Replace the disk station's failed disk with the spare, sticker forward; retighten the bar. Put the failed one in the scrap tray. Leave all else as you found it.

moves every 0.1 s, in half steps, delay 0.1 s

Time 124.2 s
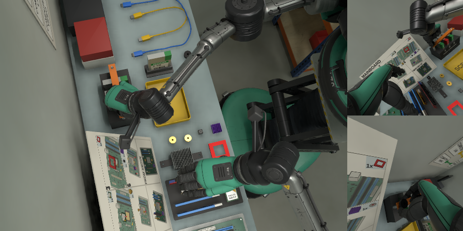C575 R477720313500600500414500551012t515527624i515564625m506544575r490540566l479539560e555680364 L532695269500600499599500514096t515512623i521394624m504394625r488393622l472396602e605682213

Rt502516496i502487496m500500497
R500500500500486500500t501515496m500500497r500500497l501500497
R499500501500460500500i502486496m500500497r500500497l501501497
R499500501500430500500m500500497r500500497e484518580
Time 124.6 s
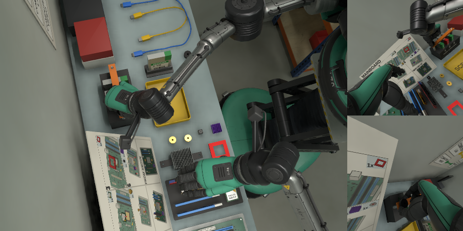C575 R477720313500600500411500546010t515529624i516564625m506544571r490540562l479539556e554681369 L532695269500600499599500514096t515512623i521394624m504394625r488393622l472396602e605682213

R499500501500406500500m500500497r500500497l500500498
R500500500499392499500i502487496m500500497r500500497l500500498
R500500500499386499500
R500500500497386500500m500500497r500501498l500501498e501508551
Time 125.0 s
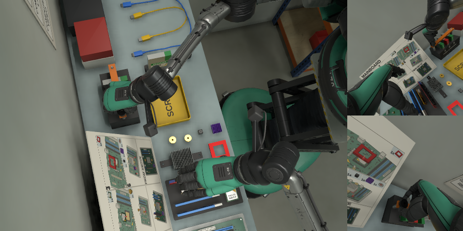C575 R477720312501600501402501481010t515528624i515563625m507544567r491540559l479540553e553685385 L532695269500600499599500514096t515512623i521394624m504394625r488393622l472396602e605682213

R499500501497390500500
R499500501497398500500
R499500501497408500500m500501498r499501499l500501499
R499498501499428501500
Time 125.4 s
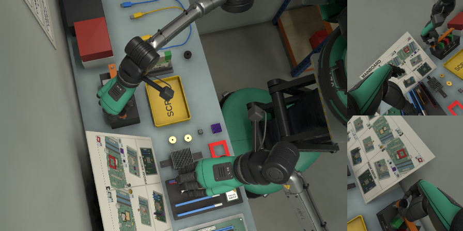C575 R477720313500600501442501419010t516528624i515563625m507544564r491541557l479541552e552685385 L532695269500600499599500514096t515512623i521394624m504394625r488393622l472396602e605682213

R499496501499460501500
R497494500t498515496r500502499
hold
hold
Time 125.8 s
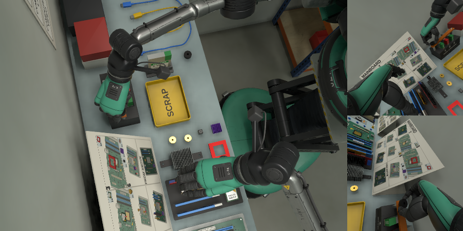C575 R477719313500600500464500407011t516528625i515563625m507545563r490542556l478541551e552683381 L532695269500600499599500514096t515512623i521394624m504394625r488393622l472396602e605682213

R499498501500500500500
hold
R500492500
R500476500
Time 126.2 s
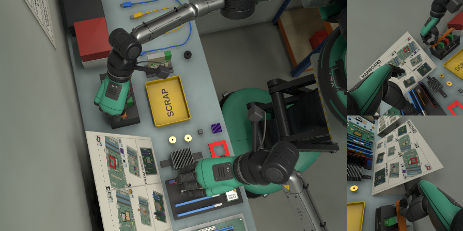C575 R477719313500600500464500407011t514528624i515563625m507545563r490543556l478541551e552683381 L532695269500600499599500514096t515512623i521394624m504394625r488393622l472396602e605682213

R508468500500502500500
R525476501500510500500t503515496
R546500506500522500500
R569522507500530500500
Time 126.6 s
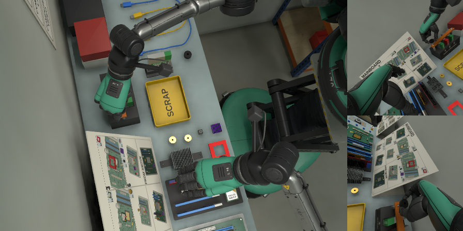C575 R480714313500600500459500409011t514528624i515563625m507545563r490543556l478541551e552684388 L532695269500600500599500514096t515512623i521394624m504394625r488393622l472396602e605682213

R583538508499536499500e520542587
R590544507499536499500
R590542507499538499500
R589544505500538497500
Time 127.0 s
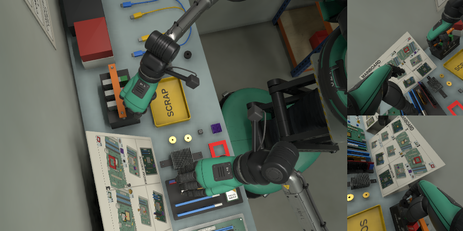C575 R497722315499600500438499422011t514528624i515563625m507545563r490543556l478541551e557693404 L532695269500600499599500514096t515512623i521394624m504394625r488393622l472396602e605682213

R589542505500538497500
R589542505501538499500
R587542506501538499500
R587544506501538499500
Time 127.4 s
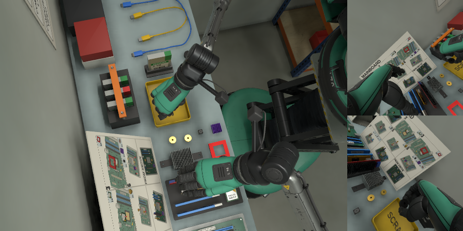C575 R515731316499600500419499442011t514528624i515563625m507545563r490543556l478541551e562699411 L532695269500600499599500514096t515512623i521394624m504394625r488393622l472396602e605682213

R585544506501538499500e514528503
R582540506500538500500e512528495
R573542506501534499500e512530489
R564550504501528499500
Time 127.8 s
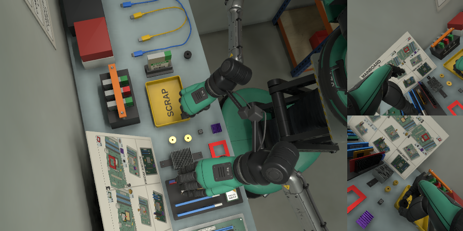C575 R532739317499600499406499465011t514528624i515563625m507545563r490543556l478541551e565706411 L532695269500600499599500514096t515512623i521394624m504394625r488393622l472396602e605682213

R547552503501518499500
R525546501501508499500
R508532500
R500516500
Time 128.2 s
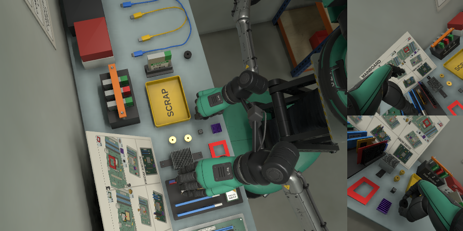C575 R540749318500600500403500476011t514528624i515563625m507545563r490543556l478541551e568711409 L532695269500600499599500514096t515512623i521394624m504394625r488393622l472396602e605682213

hold
hold
R500500500t502513497i502489497
Rt501506499i501495499
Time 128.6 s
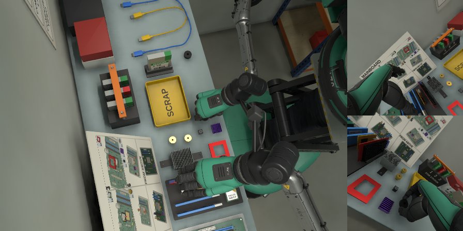C575 R540751318500600500403500476011t514528624i516563625m507545563r490543556l478541551e568711410 L532695269500600499599500514096t515512623i521394624m504394625r488393622l472396602e605682213

Rt500499500i499500500
Rt500499500i500501500
R501496501t500498500i500501500
R501490501t500498500i500502500
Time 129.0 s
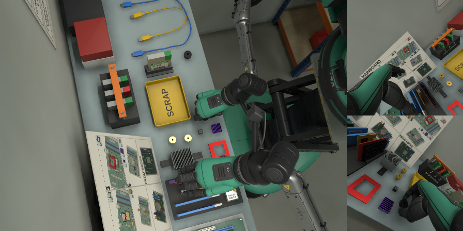C575 R540751318500600500403500476014t514526625i515565626m507545563r490543556l478541551e568711410 L532695269500600499599500514096t515512623i521394624m504394625r488393622l472396602e605682213

R500476500t500496500i500504500
R494462500t500497500m500500501r500499501l500500501
R476448503t501499500m500499505r500498504l500499503
R453444508m500500506l501497504e480468502
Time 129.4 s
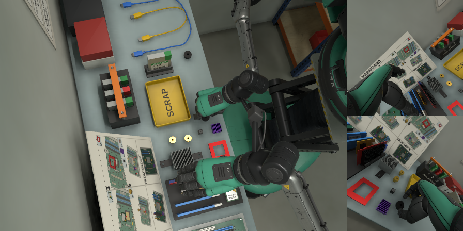C575 R538744318500600500403500476019t514523625i515569626m507544565r490542557l478541552e566709409 L532695269500600499599500514096t515512623i521394624m504394625r488393622l472396602e605682213

R426444514m500500506r500499506l501498505
R407446517m500500502
R399448517m500500502r500499504
R399448517499500501500m500500502r500500502l500500502
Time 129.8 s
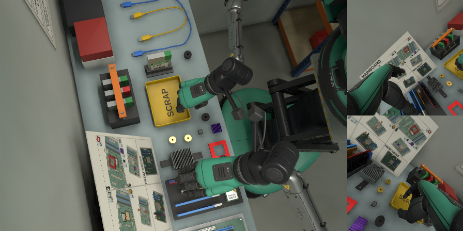C575 R520732321500600500403500476018t515523625i515569626m507544570r490540564l479539557e562702410 L532695269500600499599500514096t515512623i521394624m504394625r488393622l472396602e605682213

R400448519r500500502
R400448519m499500502r500500502l500500502e481462488
R399450517m499500502e478460482
R399452517500502503500m500500502
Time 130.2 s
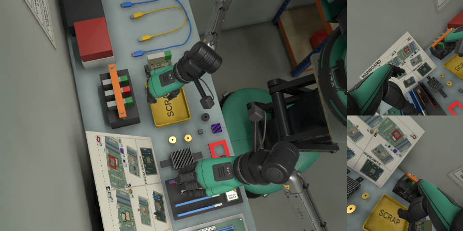C575 R500722325500600500403500476018t515523625i515569626m506544572r490540566l479539559e558694407 L532695269500600499599500514096t515512623i521394624m504394625r488393622l472396602e605682213

R396462517
R396476517m500499501
R404494517
R422510515500500503500
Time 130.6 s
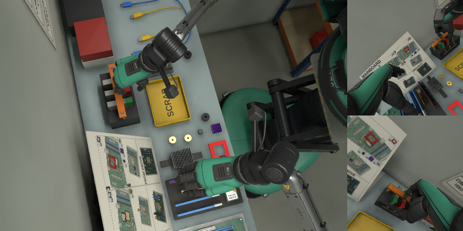C575 R481716328500600500403500476018t515523625i516569626m506544574r490540566l479539559e555690401 L532695269500600499599500514096t515512623i521394624m504394625r488393622l472396602e605682213

R454524509
R481528503
R497528500
R501524499
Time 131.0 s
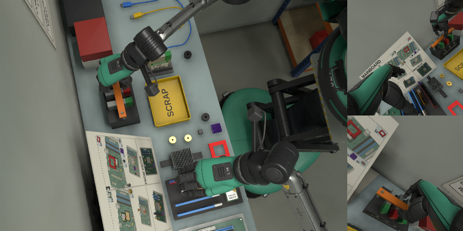C575 R472721330499600500403499476018t515523625i516569626m506543574r490540566l479539559e554690397 L532695269500600499599500514096t515512623i521394624m504394625r488393622l472396602e605682213

hold
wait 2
R500502500t500504500i500497500
Rt500506500i500494500
hold
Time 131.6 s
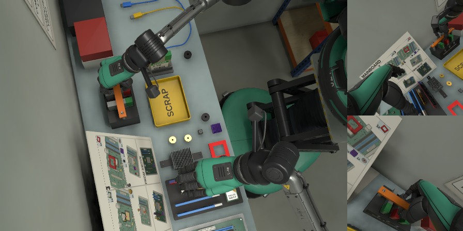C575 R473723330499600500403499476017t515524625i516569626m506543574r490540566l479539559e555691397 L532695269500600499599500514096t515512623i521394624m504394625r488393622l472396602e605682213

Rt500507500i500494500
Rt500507500i500494500
Rt500507499i500494500
Rt500509499i500498499
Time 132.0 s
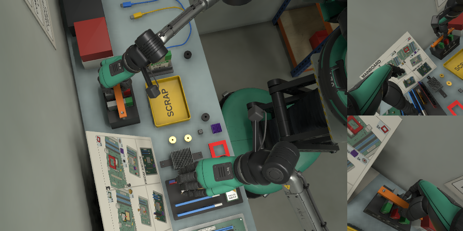C575 R473723330499600500403499476009t515528625i515562626m506543574r490540566l479539559e555691397 L532695269500600499599500514096t515512623i521394624m504394625r488393622l472396602e605682213

Rt501506498i501495498
Rt501512497i502490497m500500499r500500498l500500499
Rt502516495i503484495m500500497r500500497l501500497
Rt501518495i502483495r500500497
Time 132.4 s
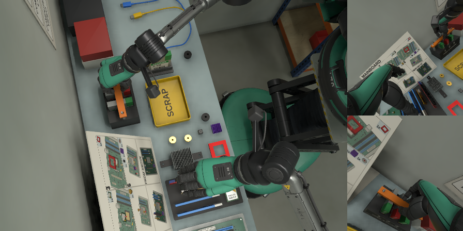C575 R473723330499600500403499476007t515530625i516560626m506543573r490540565l478539559e555691397 L532695269500600499599500514096t515512623i521394624m504394625r488393622l472396602e605682213

R500500500m500500497r500500497l501501497
R500496500m500500497r500500497
R500480500t502517495i503484494m500500497r500500497l500500498
R500464500m500500497r500500497l500500498
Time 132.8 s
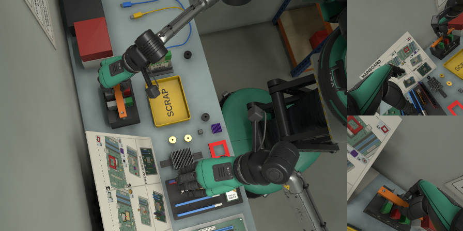C575 R473723330499600500403499476006t514530625i515560626m506543569r490540561l479540555e554690397 L532695269500600499599500514096t515512623i521394624m504394625r488393622l472396602e605682213

R501454501e494474500
R507454502m500500497r500501497l500501498
R532464508
R563484515m500500497l500501498
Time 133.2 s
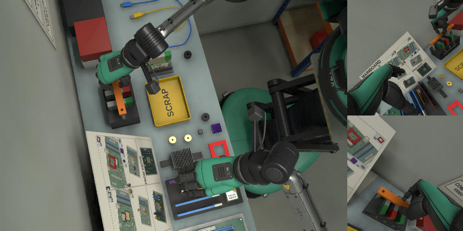C575 R474714330499600500403499476006t515530625i516560626m506544566r490541558l479540553e554686398 L532695269500600499599500514096t515512623i521394624m504394625r488393622l472396602e605682213

R585500522m500501498r499501499l500501499
R597508525
R602514525500500497500e528518569
R605516526m500501499r500501499
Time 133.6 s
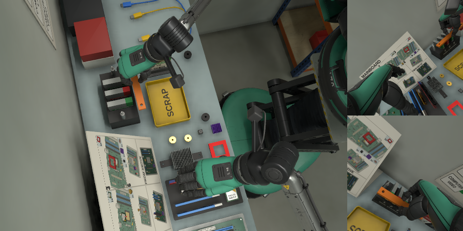C575 R488714334498600500403498476007t515530625i516560626m506544564r490542557l478541551e558690409 L532695269500600499599500514096t515512623i521394624m504394625r488393622l472396602e605682213

R605516526
R602516525
R598530524
R591546522
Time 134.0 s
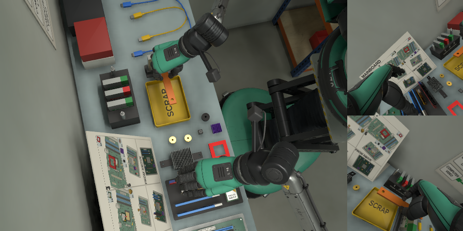C575 R512718339498600500403498476007t515530625i516560626m506545563r490542556l478541551e566694424 L532695269500600500599500514096t515512623i521394624m504394625r488393622l472396602e605682213

R577566519
R562582514e537520534
R549592512500500497500e536520527
R545592510
